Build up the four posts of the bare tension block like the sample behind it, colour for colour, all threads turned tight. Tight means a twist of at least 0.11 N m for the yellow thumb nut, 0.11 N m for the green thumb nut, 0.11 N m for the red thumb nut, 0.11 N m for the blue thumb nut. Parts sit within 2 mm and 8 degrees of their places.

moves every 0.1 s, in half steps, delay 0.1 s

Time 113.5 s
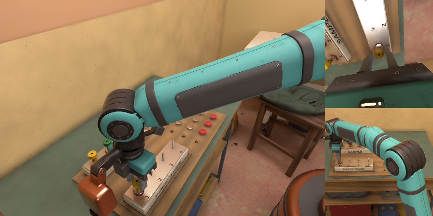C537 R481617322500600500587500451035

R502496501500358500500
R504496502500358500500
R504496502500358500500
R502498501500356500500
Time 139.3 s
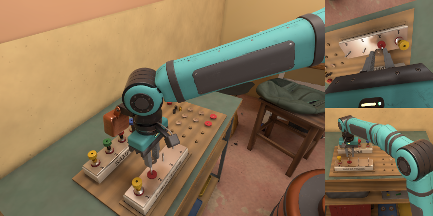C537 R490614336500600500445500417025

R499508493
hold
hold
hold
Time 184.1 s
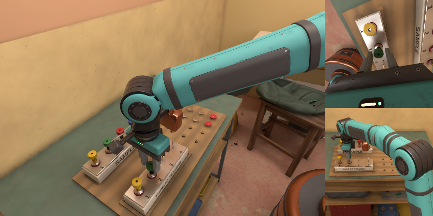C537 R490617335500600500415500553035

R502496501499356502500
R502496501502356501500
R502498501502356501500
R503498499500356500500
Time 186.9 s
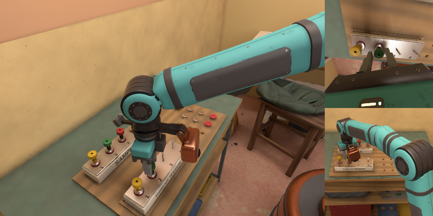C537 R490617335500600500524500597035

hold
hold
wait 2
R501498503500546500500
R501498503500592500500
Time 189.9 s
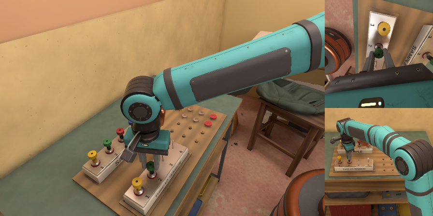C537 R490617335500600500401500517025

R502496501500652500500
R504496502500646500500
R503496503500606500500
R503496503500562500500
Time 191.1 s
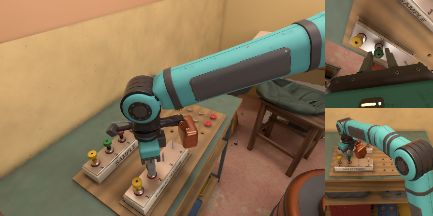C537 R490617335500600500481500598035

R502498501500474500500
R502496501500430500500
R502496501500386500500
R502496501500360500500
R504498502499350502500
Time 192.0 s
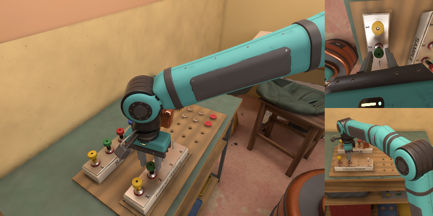C537 R490617335500600500404500528035

R502496501502346501500
R502498501500346500500
R502498501500346500500
R502498501500346500500
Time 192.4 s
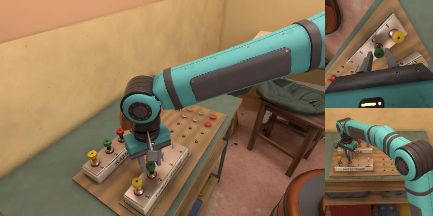C537 R490617335500600500415500447035

R502496501499346502500
R504496502499346502500
R502496501500348500500
R502498501500348500500
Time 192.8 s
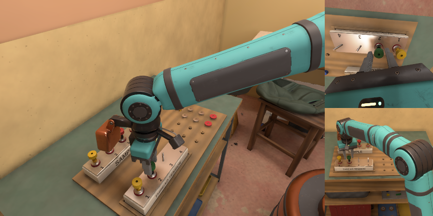C537 R490617335500600500472500404035

R502498501500348500500
R502498501498346499500
R503496503500346500500
R501496503500346500500
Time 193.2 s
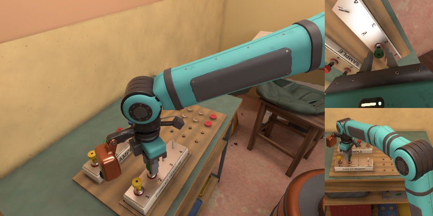C537 R490617335500600500561500420035

R502496501500346500500
R502496501500346500500
R502498501500346500500
R502498501500346500500
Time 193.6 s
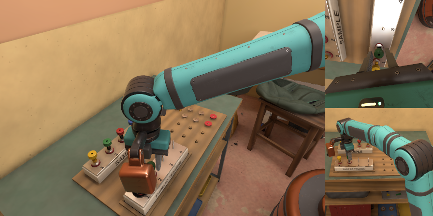C537 R490617335500600500600500492035

R502498501501348498500
R502496501501348498500
R502496501501346498500
R502496501500370500500
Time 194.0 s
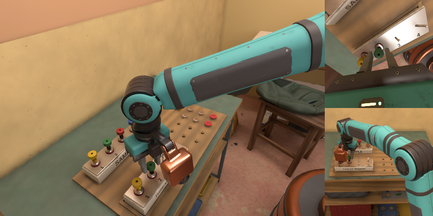C537 R490617335500600500573500568035

R502498501500416500500
R502498501500460500500
hold
R502498501500498500465
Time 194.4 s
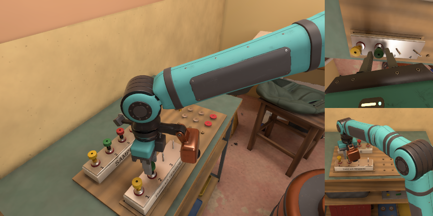C537 R490617335500600500525500597035

hold
hold
hold
hold
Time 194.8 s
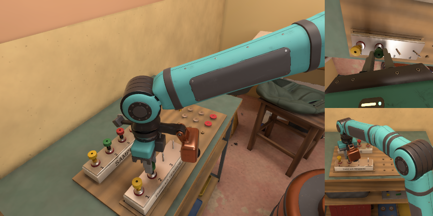C537 R490617335500600500524500597025

hold
R504496502500546500500
R504496502500592500500
R504496502500632500500
R504496502500648500500
R504496502500652500500
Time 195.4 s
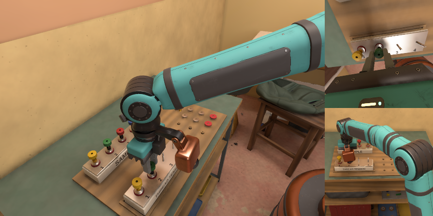C537 R490617335500600500557500582025

R504496502500654500500
R504496502500654500500
R502496501500654500500
R502496501500654500500
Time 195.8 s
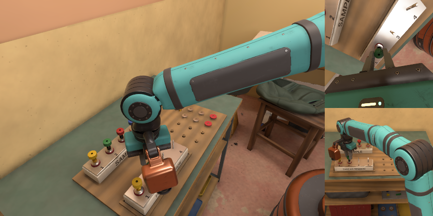C537 R490617335500600500599500514025

R502496501500654500500
R502496501500654500500
R502496501500654500500
R502496501500654500500
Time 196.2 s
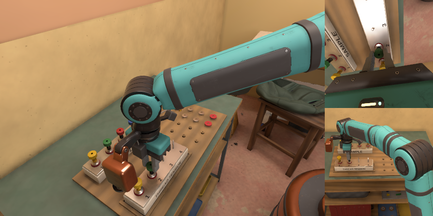C537 R490617335500600500577500436025

R502496501500654500500
R502496501499654502500
R502496501499654502500
R501496503499654502500
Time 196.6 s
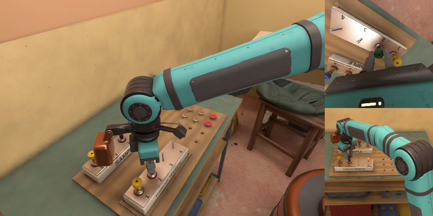C537 R490617335500600501504500400025

R501496503499654502500
R501496503499654502500
R501496503499654502500
R501496503499654502500
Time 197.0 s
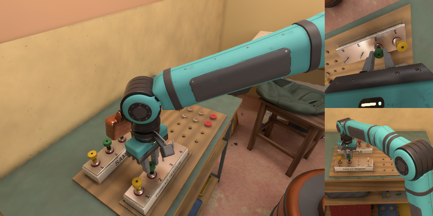C537 R490617335500600500428500430025

R502496501499654502500
R502496501499654502500
R501496503500654500500
R503496503500654500500
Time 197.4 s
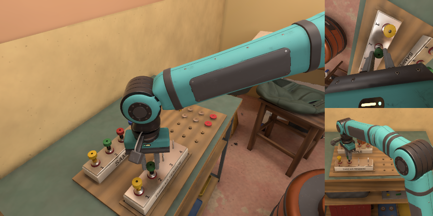C537 R490617335500600500400500507025

R503496503500654500500
R503496503500652500500
R503496503500646500500
R504494502500606500500
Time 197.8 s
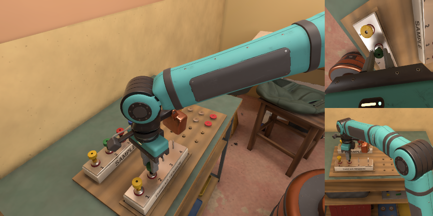C537 R490617335500600500438500579025

R504494502500562500500
hold
hold
hold
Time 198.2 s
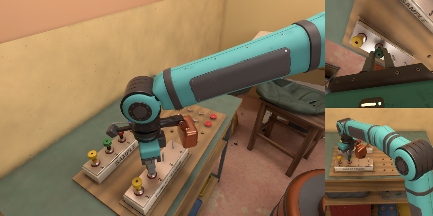C537 R490617335500600500480500598025

hold
R503494503500500500510
hold
hold
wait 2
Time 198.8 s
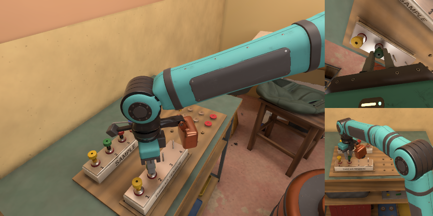C537 R490617335500600500482500598025

hold
R502498501500474500500
R503500499500430500500
R503498499500386500500
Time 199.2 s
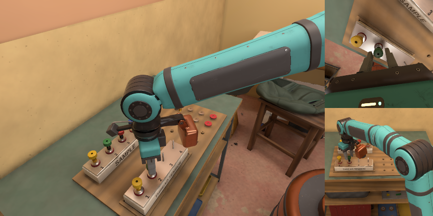C537 R490617335500600500476500597035

R502498501500358500500
R502496501500350500500
R502498501502346501500
R502498501501346503500
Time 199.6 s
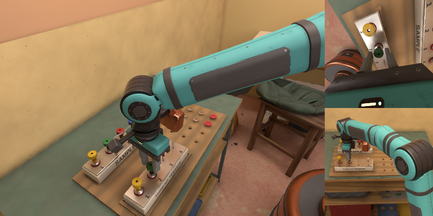C537 R490617335501600500417501556035

R502498501499346502500
R502496501500346500500
R502496501500348500500
R502496501500346500500
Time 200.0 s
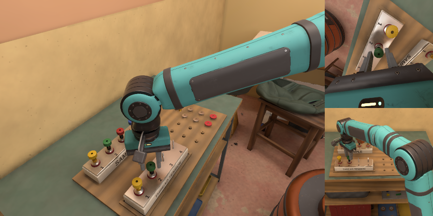C537 R490617335500600500403500476035

R502496501499346502500
R502496501499346502500
R504498502499348502500
R504498502500348500500
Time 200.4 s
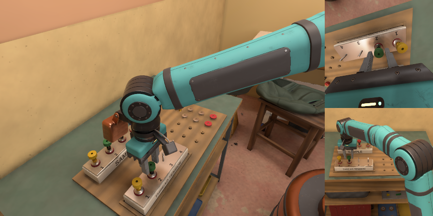C537 R489617335500600500452500412035

R504498502500346500500
R502496501500346500500
R502496501500346500500
R502496501500346500500
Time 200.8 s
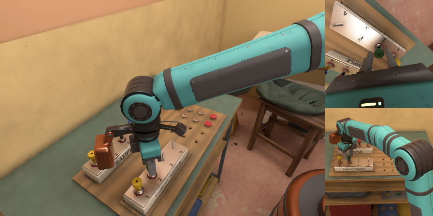C537 R490617335500600500533500406035

R502498501500346500500
R502498501500346500500
R502498501500348500500
R502496501500348500500
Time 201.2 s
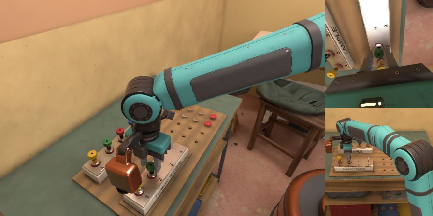C537 R490617335500600501592501462035

R502496501500346500500
R502496501501346498500
R502498501501346498500
R502498501501346498500
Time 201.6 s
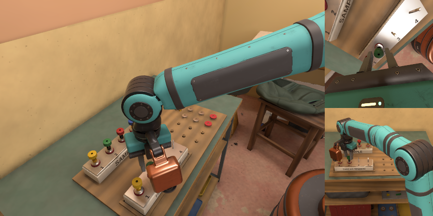C537 R490617335499600500594501533035

R502498501500346500500
R501496503500372500500
R502496501500416500500
hold
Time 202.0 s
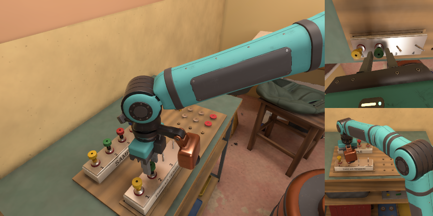C537 R490617335500600500534500594035

hold
R504498502500498500465
hold
hold
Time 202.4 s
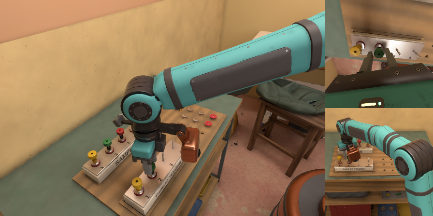C537 R490617335500600500524500597026

hold
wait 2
R502496501500544500500
R502496501500588500500
R502496501500628500500
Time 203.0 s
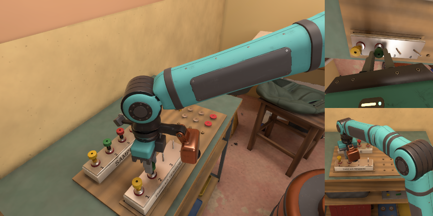C537 R490617335500600500532500595025

R501496503500642500500
R501496503500646500500
R501496503500646500500
R501496503500646500500
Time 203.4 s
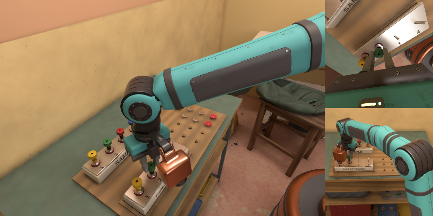C537 R490617335500600500588500547025

R503496503500646500500
R504496502500646500500
R504496502499646502500
R504496502500646500500
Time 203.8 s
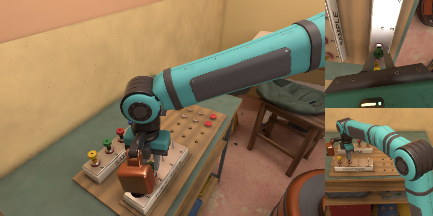C537 R490617335500600500595500470025

R504496502500646500500
R503496503500646500500
R503496503500646500500
R503496503500648500500
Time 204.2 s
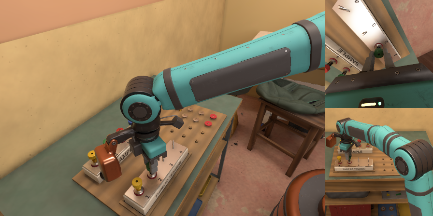C537 R490617335500600500545500411025

R504496502500648500500
R504496502500648500500
R504496502500646500500
R504496502500646500500
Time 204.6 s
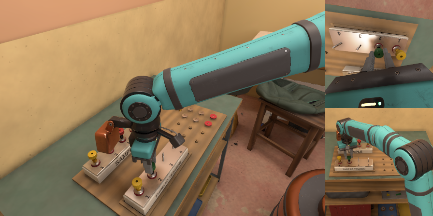C537 R490617335500600500467500406025

R504496502500646500500
R504496502500646500500
R504496502500646500500
R502496501500646500500
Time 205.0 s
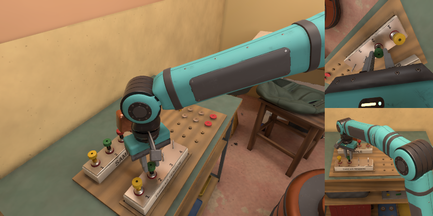C537 R490617335500600500410500457025

R502496501500646500500
R502496501500646500500
R502496501500644500500
R502496501500628500500
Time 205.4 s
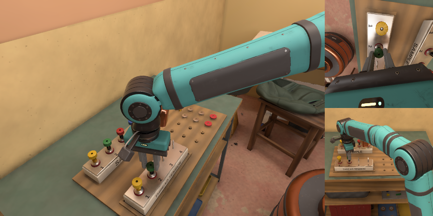C537 R490617335500600500406500535025

R502496501500608500500
R502496501500582500500
R502496501500562500500
R502496501500538500500
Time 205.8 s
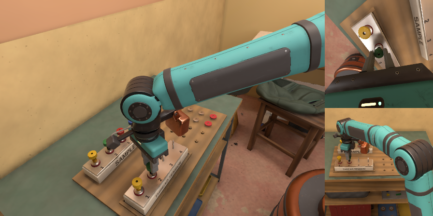C537 R490617335500600500440500580025

hold
hold
hold
hold
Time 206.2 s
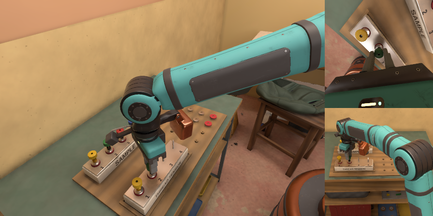C537 R490617335500600500450500587025

R504496502500502500513
hold
hold
hold
hold
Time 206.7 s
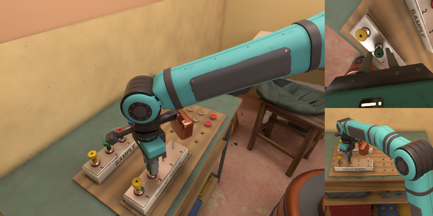C537 R490617335500600500451500587038

hold
R505474504
R509454510
R523446527
R539458545499498502500
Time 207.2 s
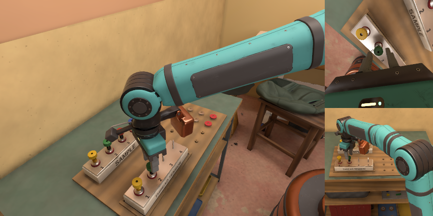C537 R490614336500600500451500587038

R549476558499488502500
R552488562499474502503
R549496558500460500500
R548498556500452500500
